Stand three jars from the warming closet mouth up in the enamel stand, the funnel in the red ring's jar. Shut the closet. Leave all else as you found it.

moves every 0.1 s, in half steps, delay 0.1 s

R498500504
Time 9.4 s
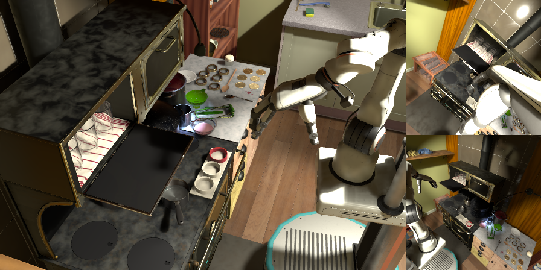C541 R554689472500600499402500519136t521485675i530648677m506649678r482650673l460647646e653654548

B501503500
B504511501
B508522501
B512533502
B516542502
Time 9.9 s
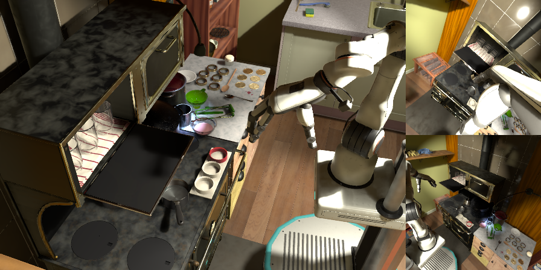C541 R551689466499600499402499519136t521484675i530648677m506649678r482650673l460647646e650654543

B519549503
B521554503
B522558503
R498502504 B522560503
B522560503
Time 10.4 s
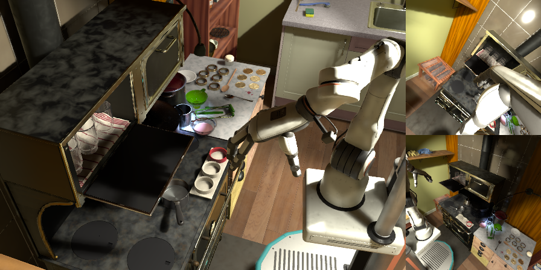C541 R535689438499600499402500518136t521484675i530648677m506649678r482650673l460647646e634654518

B522558502
B521553502
B519546502
B515538502
B511530502
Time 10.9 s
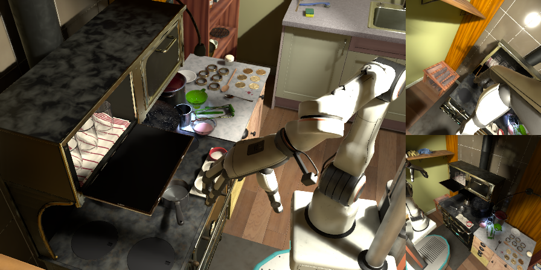C541 R519689411500600500401500517136t521484675i530648677m506649678r482650673l460647646e617654489

B507520502
B503509501
hold
hold
hold
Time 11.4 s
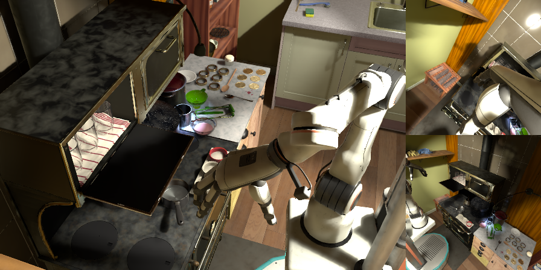C541 R516689404500600500401500517136t521484675i530648677m506649678r482650673l460647646e612654481

hold
hold
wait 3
R498500502e500514504
Re498524502
Re496528500
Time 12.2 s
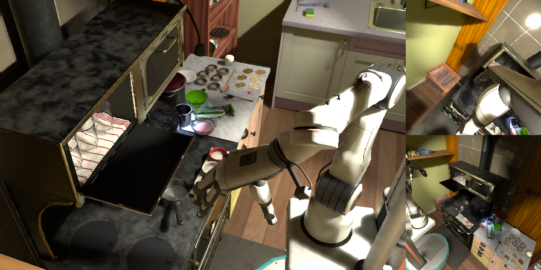C541 R516689404499600499401499517136t521484675i530648677m506649678r482650673l460647646e612655480

R496500502e494530498
Re494534496
Re492536495
Re492538495
Re490538493
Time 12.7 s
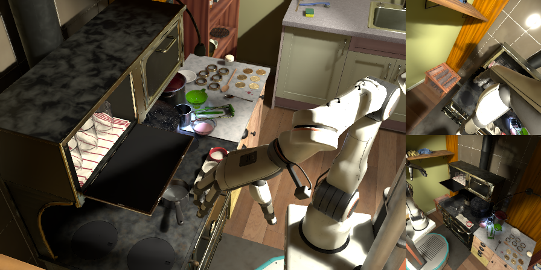C541 R516689404499600499401499517136t521484675i530648677m506649678r482650673l460647646e610663478

Re490538493
Re490536493
Re492532493
Re492526495
R496504502e494522498
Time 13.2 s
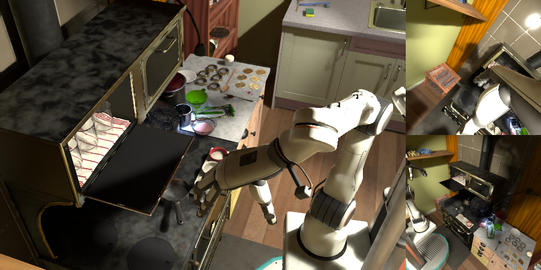C541 R516689404499600499401499517136t521484675i530648677m506649678r482650673l460647646e607673475

Re496516500
hold
hold
hold
hold
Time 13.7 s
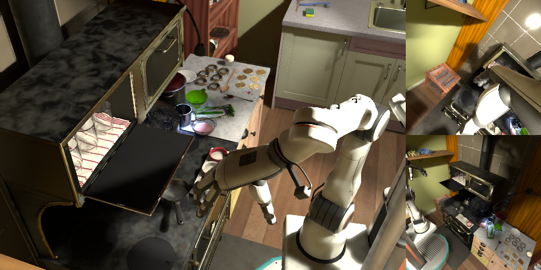C541 R516689404499600499401500517136t521484675i530648677m506649678r482650673l460647646e606676473

hold
E493499
E471497
E440493
E413490
E403489
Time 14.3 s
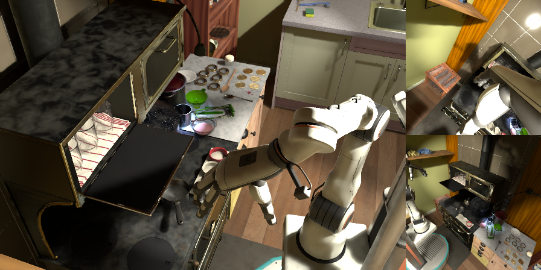C541 R516689404499600499401500517136t521484675i530648677m506649678r482650673l460647646e606676474

E414491
E442494
hold
hold
hold
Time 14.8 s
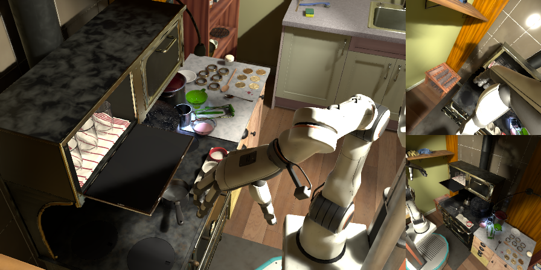C541 R516689404499600499401500517136t521484675i530648677m506649678r482650673l460647646e606676474

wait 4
Rr500499500
Ri502500500m501500500r500474501l501492504
Ri503500500m502500500r501432485l504456509
Ri503500500m503500500r503414443l509417484
Rr503444429l509422443
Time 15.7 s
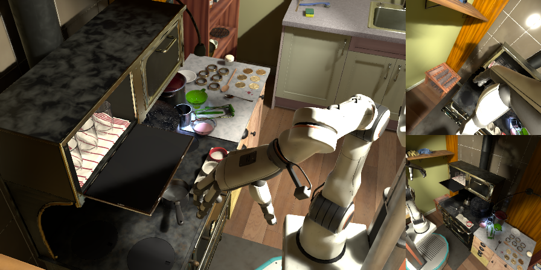C541 R516689404499600499401500517136t521484675i532648677m507649678r483594665l463614655e606676474

Rr502480449l505462437
Rr501498482l501495460
Rl500501489
Rt500502501i500495501m500498500r500501493l501501494
R491504504498504501500t500507501i500489501m500492500
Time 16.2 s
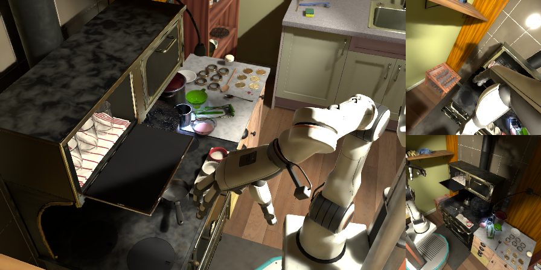C541 R516689404499600499401500517136t521484675i533648677m509649678r486556600l470555588e606676473

R484504508497510504500t500513501i500486500m500488500
R474504515495518509500t500513501i500489500m500488500
R466504521494524512500i500489500m500488500
R460502528494528516500i500487500m500488500
R457502530493530519500i500489500m500488500
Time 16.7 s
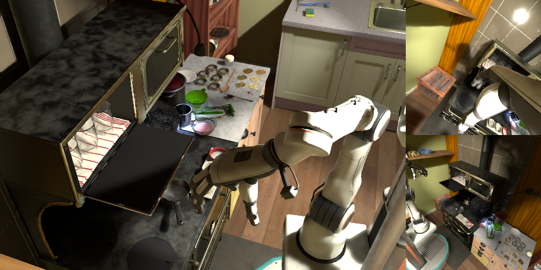C541 R510690407492600496405494532107t522501679i533627678m509631678r486557594l470556584e606676473

R456500533493530521500t500502498i500489500m500488500
R452500534493530521500t500508499i500495500m500488500
R451500537493530521500t500511500i500495500m500495500
R451502537494528520500t500512500m500496500
R451504537494528520500t500506500i501500500m500499500
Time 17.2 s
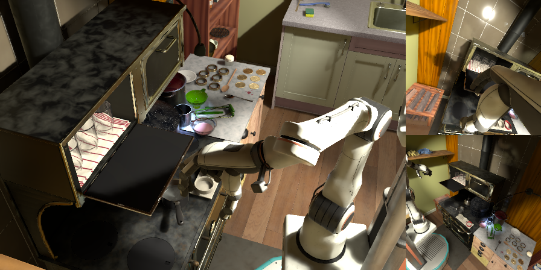C541 R496689416472596494421481558083t522510677i533614678m509615678r486557594l470556584e607676474

R449506538493530521500t500507500i500496500m500494499r500500498l500500499
R448506539493530521500t500501500i500499500m500499500r500500499l500500501
R448506540492530520500t500505500l500500501
R448506540492530520500t500513499i500495499m500496499r500501499l500500499
R449508542493530521500t500501500i500501500m500501500r500500501l501500500
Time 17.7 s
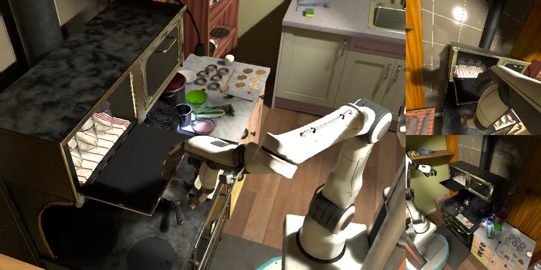C541 R482689426453588497445473579072t522518677i533612678m509613678r486557593l470556585e606676472

R450512544493528523500t500499500r500500501
R450512544493528521500
R451510546493528521500
R452514548493530521500
R455514549493528523500
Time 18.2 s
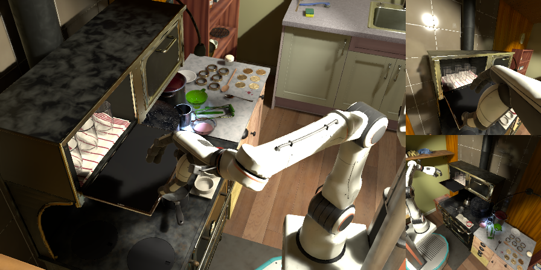C541 R467691439436576505474472593071t522520676i533613678m509613678r486557594l470556585e601676467

R455516549492528524500
R455516550492526524500
R456518552492526524500
R459520553492526526500
R461522552492526526500
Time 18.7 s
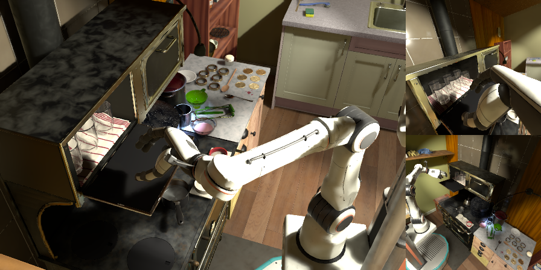C541 R455694453423561517504478598071t522520676i533613678m509613678r486557594l470556585e594676463

R462522554492526526500
R463524556492526526500
R463526558492524526500
R463528560492524526500
R457530563492522526500
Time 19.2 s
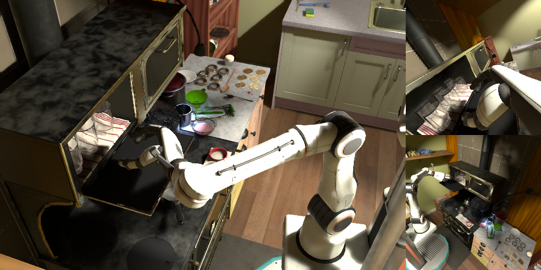C541 R445699469415543532531490594071t522520676i533613678m509613678r486557594l470556585e585677459

R450536562492520524500
R441532553496512515500
R433528541
R442520528500502500500
R460514517
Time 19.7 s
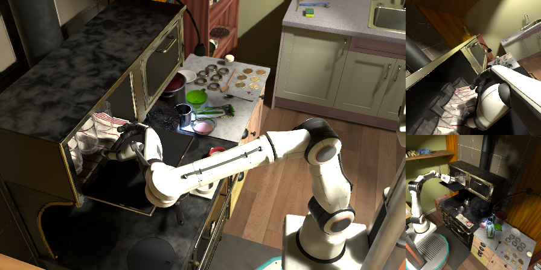C541 R429706483415532541543500590071t522520676i533613678m509613678r486557594l470556585e570681456

R480506510
hold
hold
hold
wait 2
R496504502
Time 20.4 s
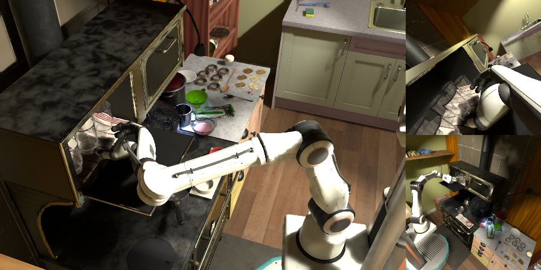C541 R426707485415532541544500590071t522520676i533613678m509613678r486557594l470556585e565683456

R495506503
hold
hold
hold
R486508509
R474514515
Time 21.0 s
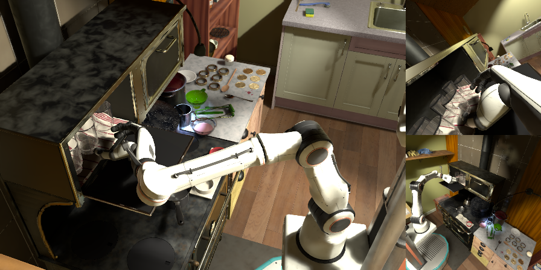C541 R426707485415532541544500590071t522520676i533613678m509613678r486557594l470556585e565683456

R460520524
R458518527
R459516524
R462510518
R464506517
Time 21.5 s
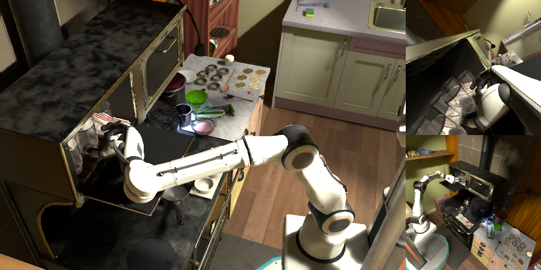C541 R416711491415532542544500590071t522520676i533613678m509613678r486557594l470556585e557687456

R466504517
R470504517
R476504514
R484504508
hold
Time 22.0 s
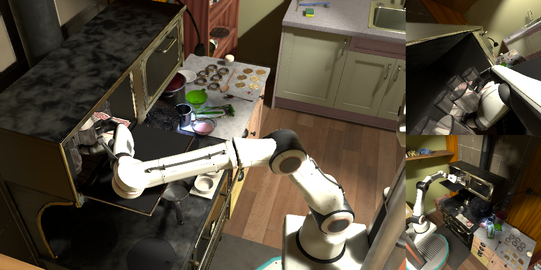C541 R408712495415532542544500590071t522520676i533613678m509613678r486557594l470556585e550691456

hold
Rt500503500i500497500m500497500
Rt500509500i500492500m500492500
Rt500503500i500499500m500499500
Rt500511499i500497499m500498499r500500497l500500498
Rt501521496i499493498m500493497r500500496l500500496
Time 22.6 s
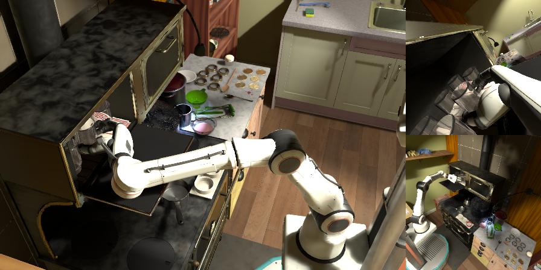C541 R408711495415532541544500590064t522523677i533608678m509609678r486557594l470556585e549691456

Rt502529494i499487498m500487496r500500496l501500496
Rm500487497r500500496l501501496
Rt502529494i499484498m500483497r500500496l501501496
Rr500501496
Rt502530494r500501496l500501497
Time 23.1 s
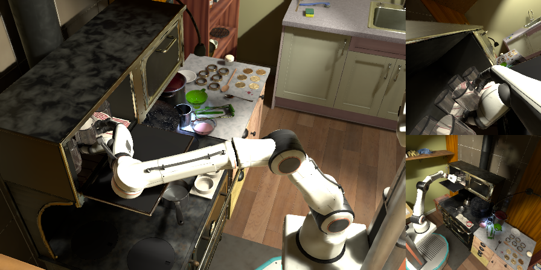C541 R408712495415532541544500590060t522527676i534608678m509609677r486557587l470557579e549691456

Rr500501496l500501497
R498500501
R504490498m499485496r499501497l500501497
R513480494
R532474484t503531493r499502498l500501498
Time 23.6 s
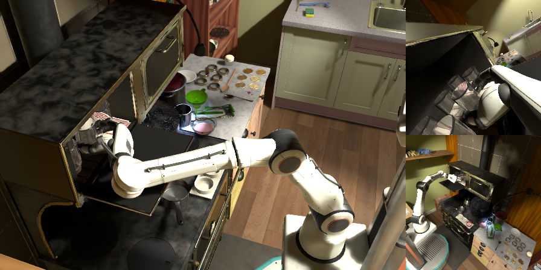C541 R408711495415532541544500590060t521526676i534607678m509608678r486558582l469558574e550691456

R554474474
R575474466
R583472464497500499500t504531493r500502499
R579476489486504502500
R568480516473510504500
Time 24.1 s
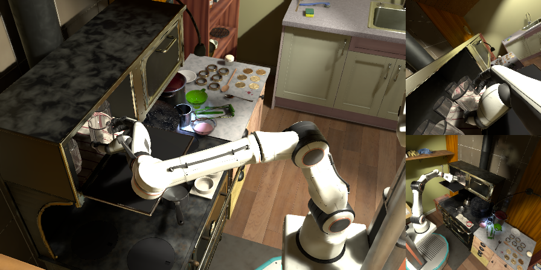C541 R425703487414532541543500590060t521526676i534607678m509608678r486560580l469559572e565683456

R552488535467512505500
R545492543464512504500
R541494544462510505500
R542496542462510505500
R542498540464508504500
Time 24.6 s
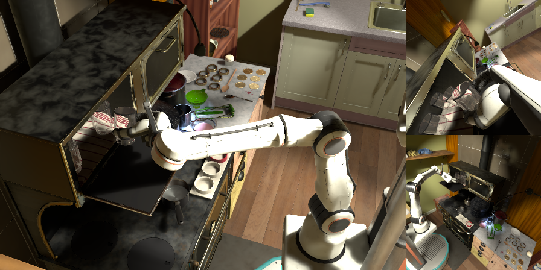C541 R440700494416539538550530581060t521526676i534607678m509608678r486561579l469559572e578678461

R539498539464508504500
R539500539464508504500
R540502536464508504500
R539502535464506504500
R537502535464506504500
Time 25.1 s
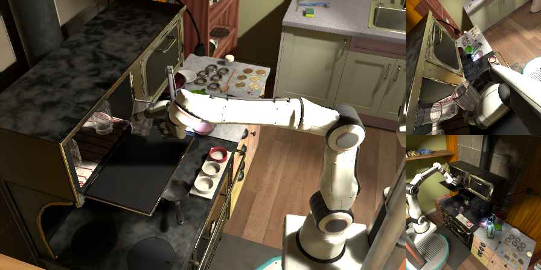C541 R452699504416546529553558562060t522526676i534607678m509608678r486561579l469559572e588676465

R538504537463506507500
R535506536465504506500
R536506538466504508500
R535506541464504508500
R535512545464504508500
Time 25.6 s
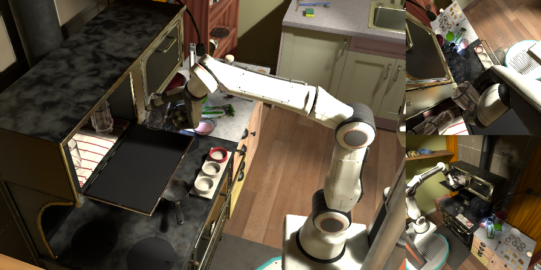C541 R463700513414548516550579536060t522526676i534608678m509608678r486561579l469559572e596676466

R533516551464504508500
R533524555467502509500
R534530561467504509500
R535538568465504510500
R535546572465504510500
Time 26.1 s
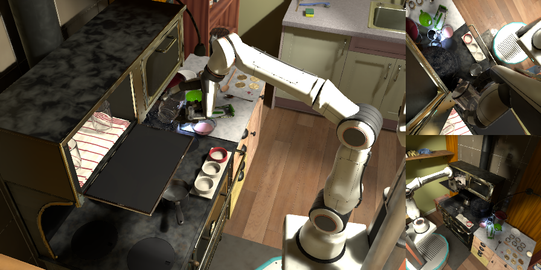C541 R473705527410542503543590505060t522526676i534608678m509608678r486561579l469559572e599676465

R537556576468506511500
R541562576468506511500
R541566571466504512500
R542570569466504512500t501530493
R543570561469506513500
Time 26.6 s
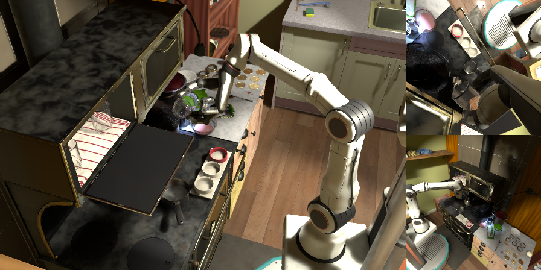C541 R484719547405531493532591473060t523526676i534608678m509608678r486561579l469559572e593676473

R542570555469506513500
R542570551468506516500
R540566545468506516500
R540564541469506515500
R538562537470506517500
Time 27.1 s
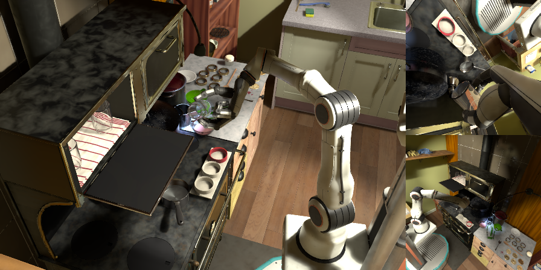C541 R496737562401514490517581444060t523526676i534608678m509608678r486561579l469559572e589679489

R535558532468506517500
R534558528468508517500
R530556525469508519500
R529554524469508519500t500530493
R528554522470508517500
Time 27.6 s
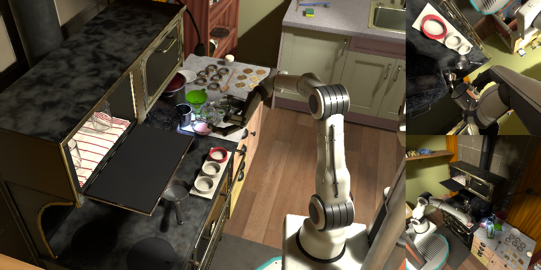C541 R506752571400494495500561421060t523526676i534608678m509608678r486561579l469559572e589686507

R526552521471508518500
R523550520469508519500
R520550519468510517500
R518552518468510517500
R515552517470510517500
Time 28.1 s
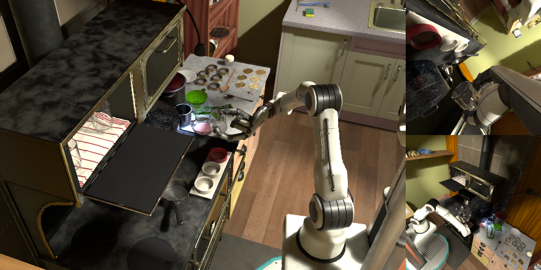C541 R514765578403477507485534407060t522526676i534608678m509608678r486561579l469559572e591698524

R515556517470510517500
R511558517470510517500
R502568513477508511500
R494574510486504507500
R489562505493502503500
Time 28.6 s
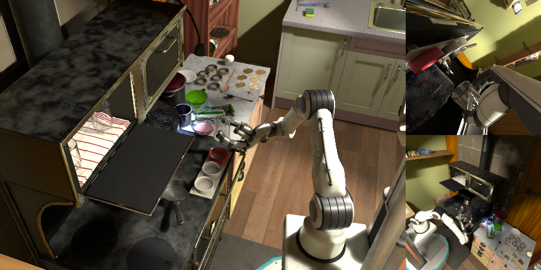C541 R518780584408467523474504404060t522526676i534608678m509608678r486561579l469559572e592714538

R490540503
R494520501499502498500
hold
hold
Rt499530493m500485496
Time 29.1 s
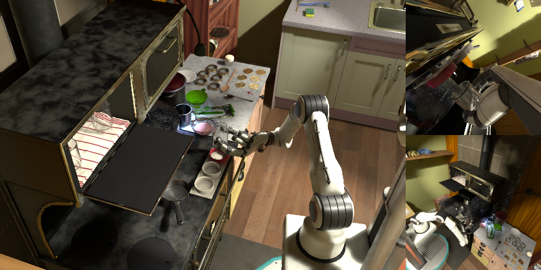C541 R517790585409466525473500404060t522526676i534608678m509608678r486561579l469559572e591722543

hold
hold
R496500497
hold
hold
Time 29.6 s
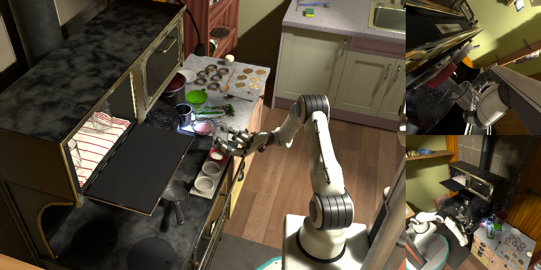C541 R517790585409467525473500404060t521526676i534607678m509608678r486561579l469559572e591721543

hold
R496518500
R494536501499498498500
R492548502
R493550503
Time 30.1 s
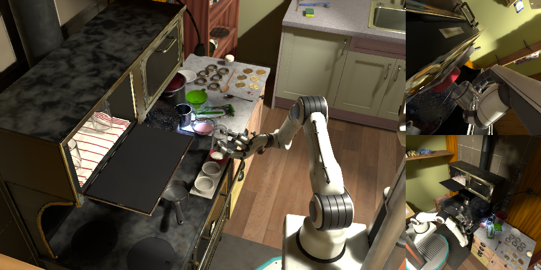C541 R516795585409467525474500403060t521526676i534607678m509608678r486561579l469559572e590724544

R494546501
R497536499
R497532499
R497532499
R497530499t501530493
